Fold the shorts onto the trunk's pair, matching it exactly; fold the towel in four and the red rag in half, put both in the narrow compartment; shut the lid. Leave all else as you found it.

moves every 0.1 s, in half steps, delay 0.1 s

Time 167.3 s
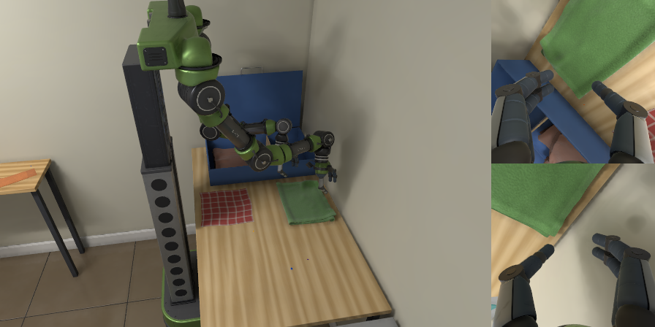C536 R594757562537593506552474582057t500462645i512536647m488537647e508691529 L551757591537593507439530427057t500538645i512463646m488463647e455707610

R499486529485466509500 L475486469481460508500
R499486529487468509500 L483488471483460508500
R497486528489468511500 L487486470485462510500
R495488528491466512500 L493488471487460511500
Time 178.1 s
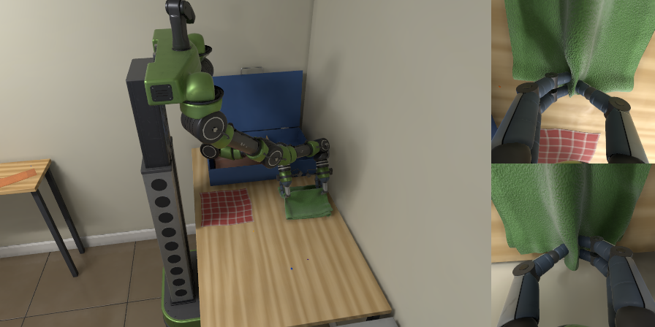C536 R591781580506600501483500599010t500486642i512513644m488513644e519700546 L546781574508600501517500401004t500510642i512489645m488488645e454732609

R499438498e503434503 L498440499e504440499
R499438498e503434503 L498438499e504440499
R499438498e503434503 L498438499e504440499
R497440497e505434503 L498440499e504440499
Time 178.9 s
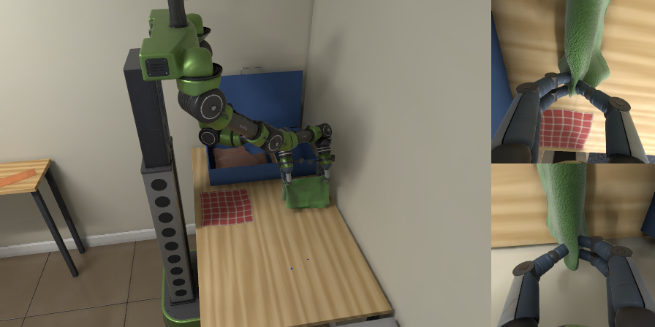C536 R591761580506600501483500599010t500486642i512513644m488513644e519681546 L546762574508600501517500401004t500510642i512489645m488488645e454713609

R499446498e507432506 L499448498e502442499
R497458497e509434506 L498460499e502448499
R499474498500500500500e509452506
hold
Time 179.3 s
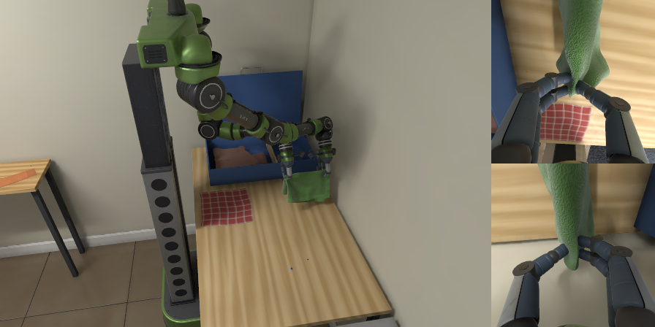C536 R591753580506600500483501599010t500486643i512513644m488513644e519672546 L546753574508600501517500401004t500510642i512489645m488488645e454704609

hold
R498496499
hold
hold
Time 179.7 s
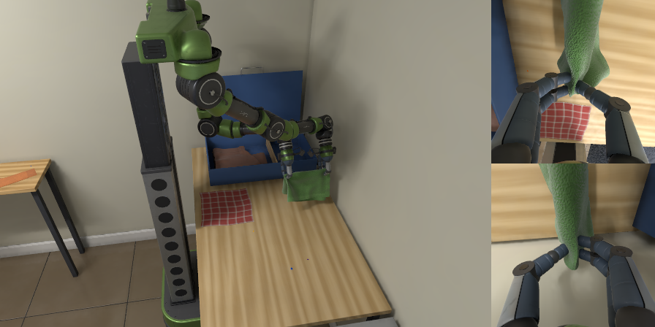C536 R591752580506600501483500599010t500486643i512513644m488513644e520669547 L546752574508600501517500401004t500510642i512489645m488488645e454702609

hold
hold
hold
hold
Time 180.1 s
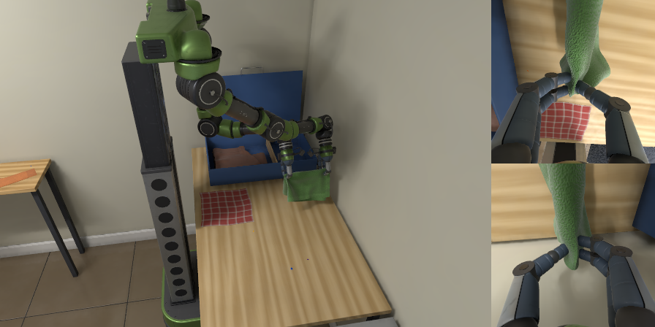C536 R591752580506600501483500599010t500486643i512513644m488513644e520669547 L546752574508600501517500401004t500510642i512489645m488488645e454702609

hold
hold
hold
hold
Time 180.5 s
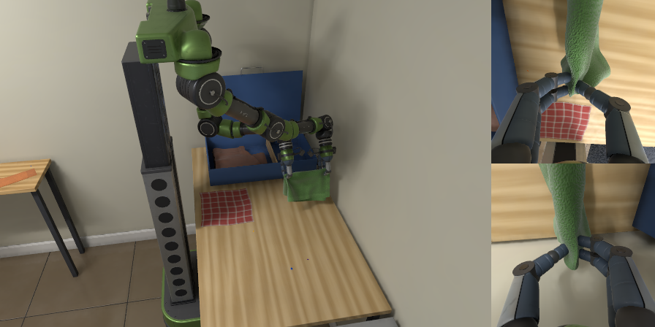C536 R591752580506600501483500599010t500486643i512513644m488513644e520669547 L546752574508600501517500401004t500510642i512489645m488488645e454702609

hold
hold
hold
hold
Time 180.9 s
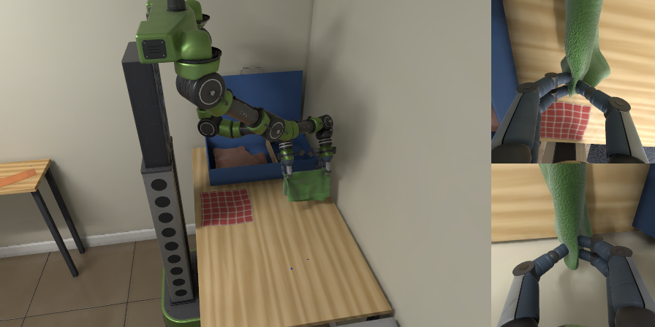C536 R591752580506600501483500599010t500486643i512513644m488513644e520669547 L546752574508600501517500401004t500510642i512489645m488488645e454702609

hold
hold
hold
hold
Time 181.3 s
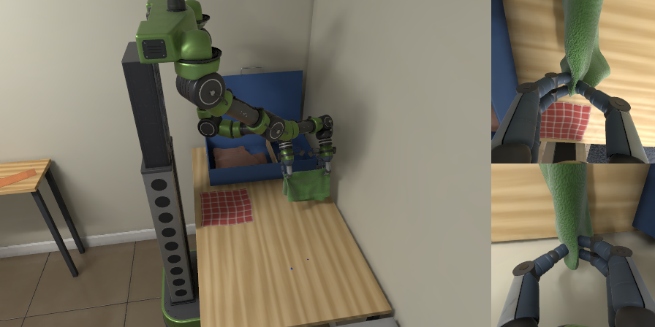C536 R591752580506600501483500599010t500486643i512513644m488513644e520669547 L546752574508600501517500401004t500510642i512489645m488488645e454702609

hold
hold
hold
hold
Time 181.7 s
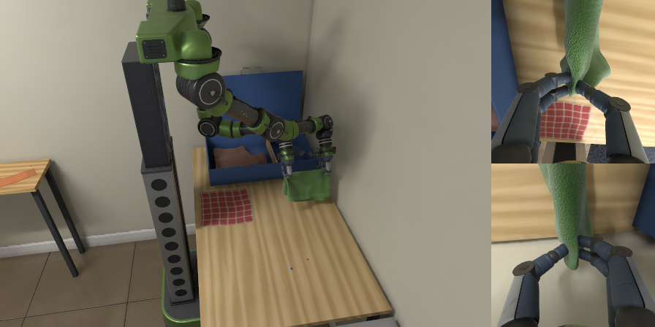C536 R591752580506600501483500599010t500486643i512513644m488513644e520669547 L546752574508600501517500401004t500510642i512489645m488488645e454702609

hold
hold
R497496495502502499500 L498498499502502501500
R496496491504506499500 L498496501504506499500
